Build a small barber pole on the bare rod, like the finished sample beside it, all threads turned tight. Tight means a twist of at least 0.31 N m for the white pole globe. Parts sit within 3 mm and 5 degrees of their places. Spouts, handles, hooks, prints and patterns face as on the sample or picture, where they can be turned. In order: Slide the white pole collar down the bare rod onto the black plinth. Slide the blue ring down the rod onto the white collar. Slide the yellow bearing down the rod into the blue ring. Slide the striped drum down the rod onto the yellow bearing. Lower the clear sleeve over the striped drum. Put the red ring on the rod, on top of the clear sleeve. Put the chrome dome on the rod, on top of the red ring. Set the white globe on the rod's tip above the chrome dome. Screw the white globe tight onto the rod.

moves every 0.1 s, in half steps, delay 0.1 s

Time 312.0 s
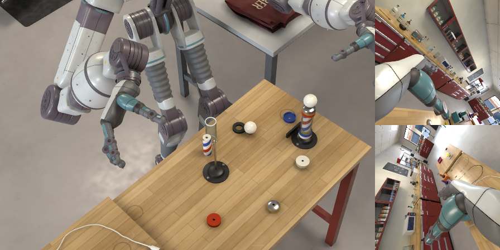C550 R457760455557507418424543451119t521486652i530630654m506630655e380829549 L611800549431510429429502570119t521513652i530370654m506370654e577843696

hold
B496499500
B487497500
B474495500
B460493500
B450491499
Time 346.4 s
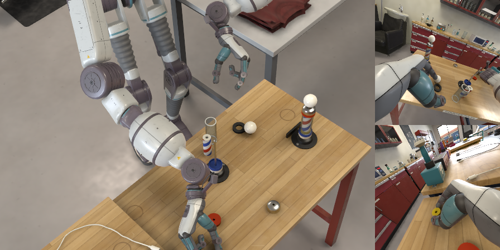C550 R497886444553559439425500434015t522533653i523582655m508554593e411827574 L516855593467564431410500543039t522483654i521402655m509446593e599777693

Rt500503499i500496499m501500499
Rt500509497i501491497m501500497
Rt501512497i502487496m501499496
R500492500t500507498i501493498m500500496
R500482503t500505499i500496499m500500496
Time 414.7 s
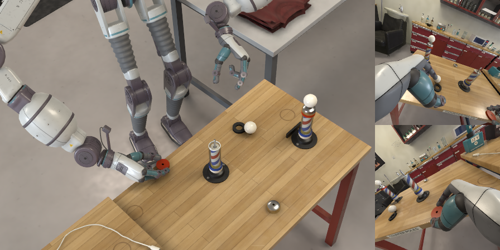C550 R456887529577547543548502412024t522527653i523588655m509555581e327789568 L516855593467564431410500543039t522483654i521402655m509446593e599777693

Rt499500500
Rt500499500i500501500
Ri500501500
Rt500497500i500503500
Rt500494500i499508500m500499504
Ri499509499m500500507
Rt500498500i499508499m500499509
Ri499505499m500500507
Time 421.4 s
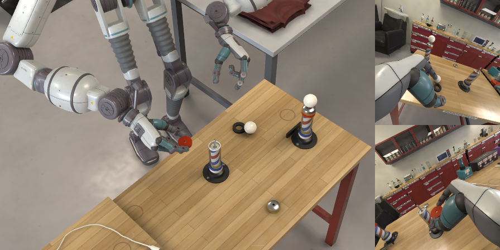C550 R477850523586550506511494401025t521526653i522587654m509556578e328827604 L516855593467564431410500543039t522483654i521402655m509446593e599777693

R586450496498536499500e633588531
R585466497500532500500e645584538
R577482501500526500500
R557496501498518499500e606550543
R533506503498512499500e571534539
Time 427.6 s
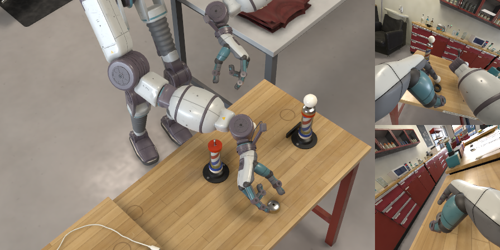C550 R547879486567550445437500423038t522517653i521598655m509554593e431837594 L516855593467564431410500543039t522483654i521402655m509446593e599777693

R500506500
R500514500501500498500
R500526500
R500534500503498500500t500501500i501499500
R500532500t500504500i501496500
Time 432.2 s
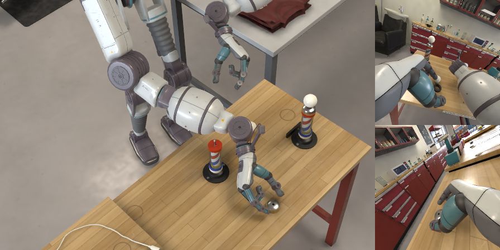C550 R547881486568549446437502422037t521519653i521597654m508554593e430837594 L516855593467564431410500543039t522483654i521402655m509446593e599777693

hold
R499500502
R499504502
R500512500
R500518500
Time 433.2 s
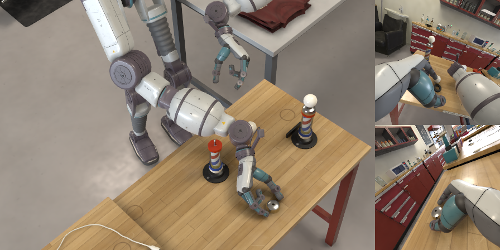C550 R547886486569548445436503423037t521519653i521597654m508554593e432837595 L516855593467564431410500543039t522483654i521402655m509446593e599777693

hold
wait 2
R500504500t500505500i499499501
Rt500508500i500496501
Ri500495500
Rt500505500i500494500
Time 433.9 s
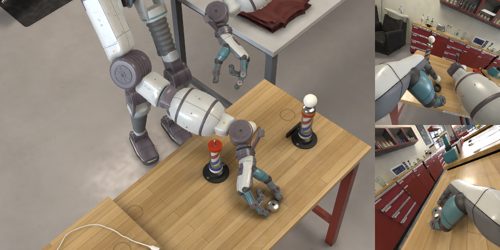C550 R547886486568548445436503423031t521524653i522597655m508554593e432837595 L516855593467564431410500543039t522483654i521402655m509446593e599777693

Rt500504500i500494500
Rt500504500i500494500
Rt500504500i500493500
Rt500504500i500493500
Rt500501499i500497499
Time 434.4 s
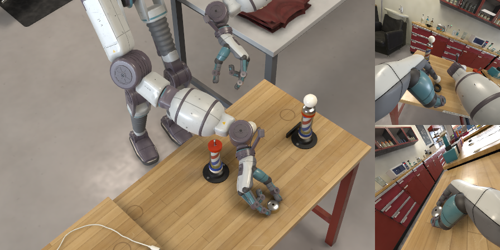C550 R547886486569548445436503423023t522529654i523590655m508554593e432837595 L516855593467564431410500543039t522483654i521402655m509446593e599777693

Rt500505498i500494498m500500499
Rt501510498i501490498m501499496
R500502500t501513498i501488498
Rm500500496
Rt500512498i501488498m500500496
Rm500500496
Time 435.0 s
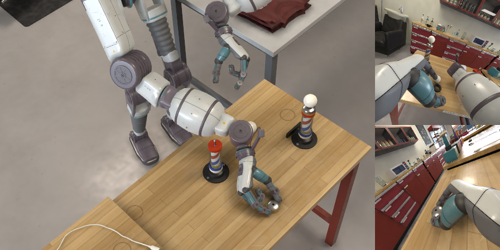C550 R547886486569548445437503423020t522530653i523588655m509554589e432837595 L516855593467564431410500543039t522483654i521402655m509446593e599777693

Rm500500496
hold
Rm500500496
hold
Rm500500497
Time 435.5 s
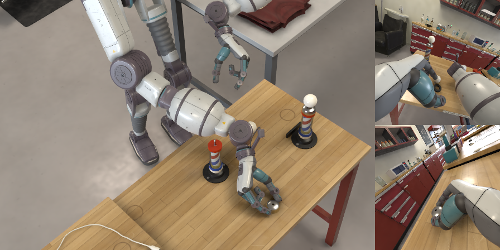C550 R547886486569548445437503423020t522530653i523588655m509554584e432837595 L516855593467564431410500543039t522483654i521402655m509446593e599777693

R500500500m500501498
R500496500
R500492500t500510498i501490498m500502498
R500488500t501506499i501493499
R500486500t500504499i500496499m500501500
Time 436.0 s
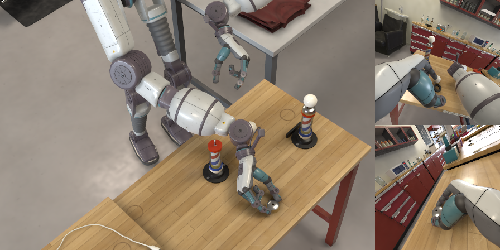C550 R547886486568548445436503423019t521531653i523587655m509555579e432837595 L516855593467564431410500543039t522483654i521402655m509446593e599777693

R500484500m500500502
Rt500504500i500497500m500499502
Rt500503500i500497500m500499502
Rt500504499i500496499m500499500
Rt500498501i500501501m500499512
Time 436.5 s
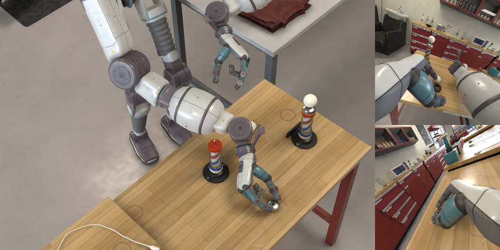C550 R547883486569548446437503423011t522537653i523581654m509555581e431837595 L516855593467564431410500543039t522483654i521402655m509446593e599777693

Rt500501501i500499501
Ri500499501
Rt500504500i501495500
Rt500505500i501495500
Ri500495500
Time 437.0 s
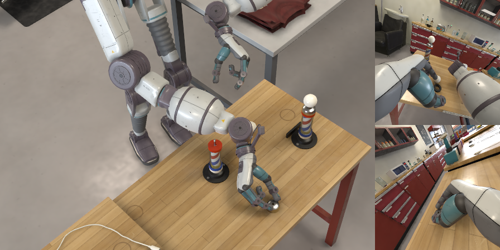C550 R547883486569548446437503423008t522538653i523579655m509554592e431837595 L516855593467564431410500543039t522483654i521402655m509446593e599777693

Rt499504500i500495500
R501494498502502504500t499496500i499503500 L506500502
R501488498505504506500t499494500i499505500 L518500509
R505484496510508513500 L538498519500496500500
R512484491514510518500t500498500i500502500 L561496529500490500500
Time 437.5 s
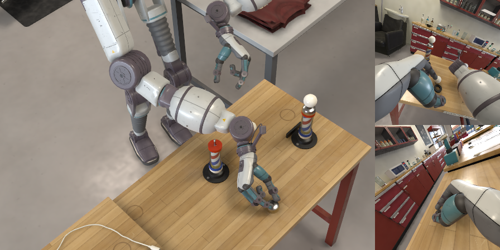C550 R547882486567551445435503424006t521539653i523577655m509554593e432837595 L518855594467564431410500543039t522483654i521402655m509446593e599776695

R522486484517512521500e561454473 L579494538500484500500e513470568
R525494481520516523500e573434460 L592496545500480500500e511466574
R524498478519514522500e576428463 L591496542500478500500e507468576
R518506483515510517500e568436474 L585496540500480500500e504472571
R510510490510508513500e548452484 L566496533500484500500
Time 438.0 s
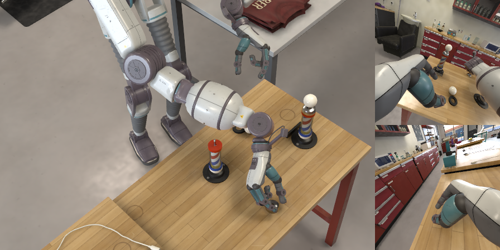C550 R551880482550569448427501432009t521537653i523579655m509554593e448824588 L539853604478564427404500529039t522483654i521402655m509446593e602768714

R502512497505504506500e527474491 L544498521500488500500
R498520499e509488494 L524498511500492500500
R501518498e505490494 L510498503
R500512500e504492495
R500506500e501498498
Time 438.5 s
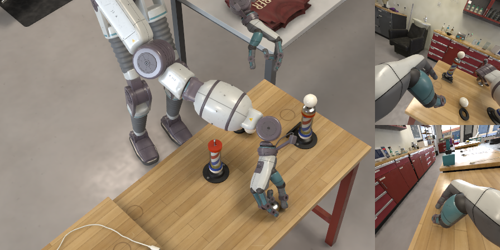C550 R552884481544574449424500434009t521537653i523579655m509554593e455817585 L550853609485564425402500520039t522483654i521402655m509446593e602765723

Re500498500
hold
hold
hold
hold
R499500502
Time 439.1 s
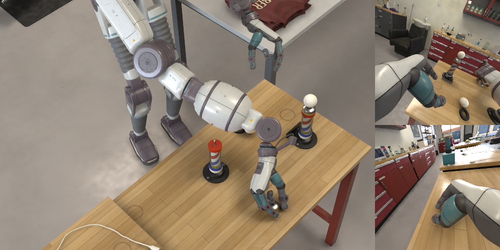C550 R552885481544574449425500434009t521537653i523579655m509554593e455816585 L550853609485564425402500520039t522483654i521402655m509446593e602765723

hold
hold
hold
R495500504
R490498513e474514495
R486500525e460520492
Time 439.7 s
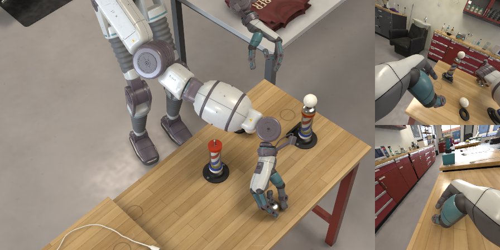C550 R552885481544574449425500434009t521537653i523579655m509554593e454817585 L550853609485564425402500520039t522483654i521402655m509446593e602765723

R486500537e457528500
R487502553e452540511
R486500565500498500500e449546517
R482500569e449544521
R481500568e452540524
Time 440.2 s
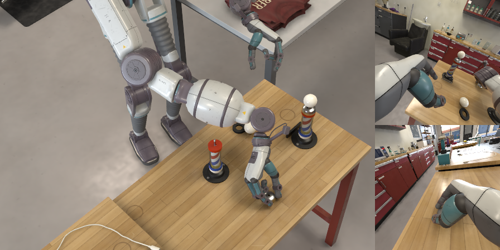C550 R548885493544574450425500434009t521537653i523579655m509554593e442826586 L550853609485564425402500520039t522483654i521402655m509446593e602765723

R478502569500498500500e453538522
R478502569e453536522
R476500567500498500500e453534522
R475502566500496500500e450532522
R470502565500494500500e447530523
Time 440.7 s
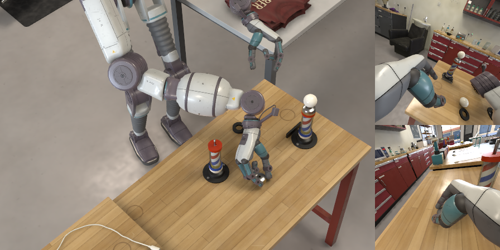C550 R541885512545574450426500433009t521537653i523579655m509554593e429836592 L550853609485564425402500520039t522483654i521402655m509446593e602765723

R467500563500494500500e446526522
R464502563500492500500e443526519
R462502559500492500500e439524517
R459502557500490500500e435520516
R456500554500488500500
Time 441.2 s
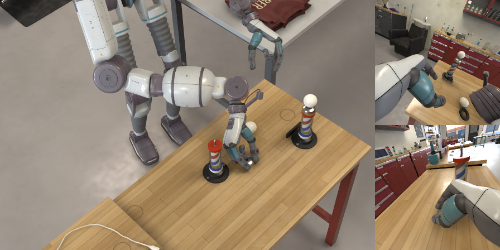C550 R532885529548574453430500428009t521537653i523579655m509554593e413844597 L550853609485564425402500520039t522483654i521402655m509446593e602765723

R452502554500486500500e427520527
R448502551500486500500e422518523
R446500547500484500500e416508511
R444500543500480500500e412500503
R441502541500478500500e406492498
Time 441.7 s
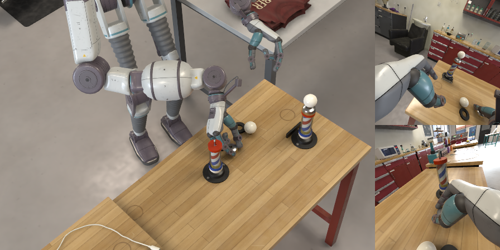C550 R519885544554574460440500420009t521537653i523579655m509554593e393848602 L550853609485564425402500520039t522483654i521402655m509446593e602765723

R438502538500478500500e402486496
R439500531500478500500e405480493
R442500526500478500500e409474491
R451502521501480498500e422474491
R458500516503484500500e434474490
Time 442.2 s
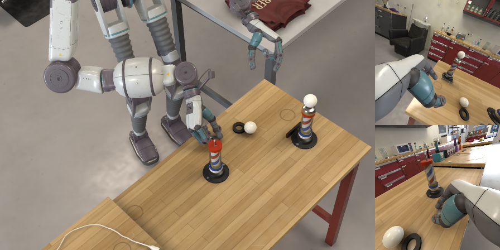C550 R503885554560574471457499410009t521537653i523579655m509554593e367844601 L550853609485564425402500520039t522483654i521402655m509446593e602765723

R460500512502486501500e443474489
R464500510500486500500
R468502509500486500500
R475500506500490500500
R486500505500494500500
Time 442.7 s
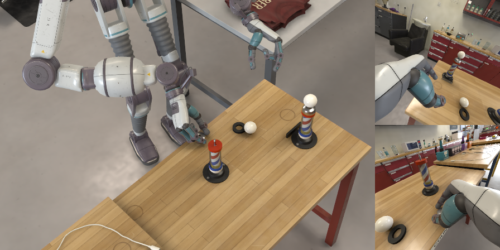C550 R493885558563574479469500405009t521537653i523579655m509554593e352837598 L550853609485564425402500520039t522483654i521402655m509446593e602765723

R496500502
hold
hold
R500496500501498498500t500497500i499503500
R500494497500494497500t500494500i499506500
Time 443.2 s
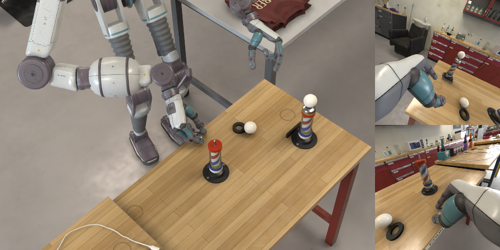C550 R491885558564574482473500404009t521537653i523579655m509554593e349835598 L550853609485564425402500520039t522483654i521402655m509446593e602765723

R498494496498488496500t500491500i498509500
R497494498499484494500t501489500i499511500
R497496498499480492500t501489500i499511500e467468477
R496498495498474489500t500490500i499510500
R494498495498470489500
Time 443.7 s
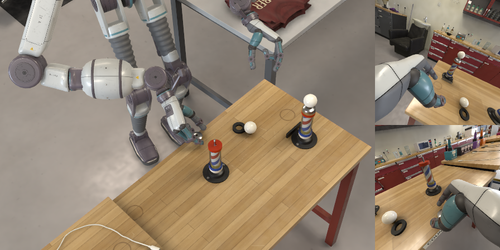C550 R491883558570571490487500401030t522523653i522593655m509554593e343831595 L550853609485564425402500520039t522483654i521402655m509446593e602765723

R491498496500468487500
R491500496498466486500t500499500
R489502494498464486500
R489504494498464486500e472462481
R489504494498464486500e479470484
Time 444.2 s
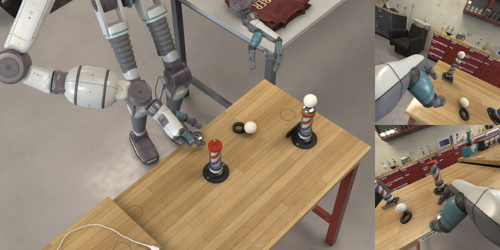C550 R489883558577562512517498402037t521519653i521597655m509554593e333820589 L550853609485564425402500520039t522483654i521402655m509446593e602765723

R491504496498466486500e486482492
R491506496498468486500
R492506494498470489500
R492508497498472489500
R494506495500476490500
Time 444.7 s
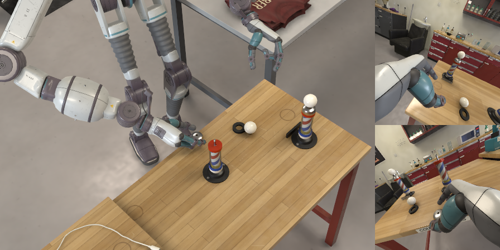C550 R487884558577554534545492411037t521519653i521597655m509554593e330816587 L550853609485564425402500520039t522483654i521402655m509446593e602765723

R494510498500480493500
R497508498499486494500
R497510500500492497500
R500506500
hold
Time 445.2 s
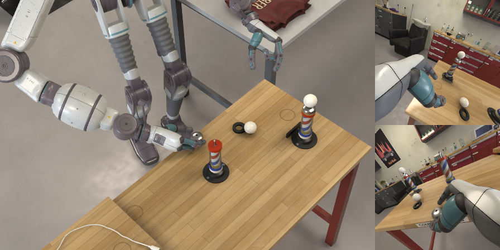C550 R486886558574550545556489418037t521519653i521597655m509554593e332818588 L550853609485564425402500520039t522483654i521402655m509446593e602765723

hold
hold
R500504500
R500506500
R500508500
R498508499
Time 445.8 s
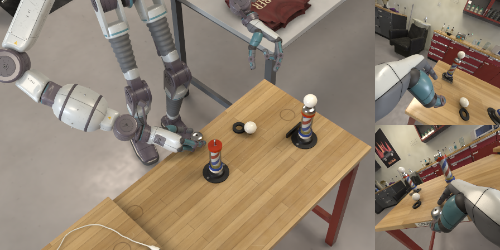C550 R486887558574550545556489418037t521519653i521597655m509554593e332819589 L550853609485564425402500520039t522483654i521402655m509446593e602765723

hold
hold
Ri500500499
Rt500504500i500496500
R500502500500500500500t500505500i500495500
Rt500505500i500495500
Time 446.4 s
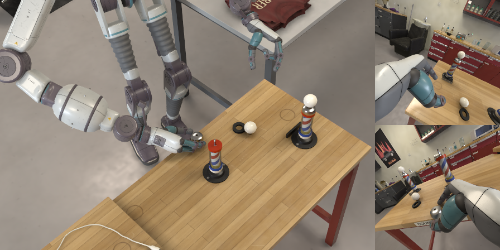C550 R486888558575550545556489418035t521520653i522597655m509554593e332820589 L550853609485564425402500520039t522483654i521402655m509446593e602765723

Rt500504500i500494500
Rt500504500i500494500
Rt500504500i500494500
Rt500504500i500493500
Rt500504500i500493500
